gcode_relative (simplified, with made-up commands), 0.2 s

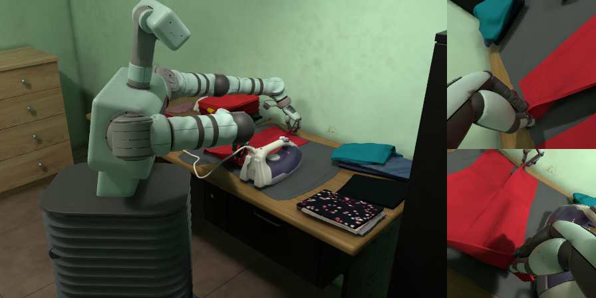R 352 285 53, -16 14 -98, 86 50 -7, 0, tips 12 36 105, 19 44 106, 4 40 105. L 594 582 33, 2 15 -99, -84 55 7, 0, tips 12 -32 105, 18 -39 104, 3 -42 107. Camera 331 -1213 788, -2 91 -42, 100 2 -1

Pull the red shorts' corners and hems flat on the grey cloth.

G4 P0
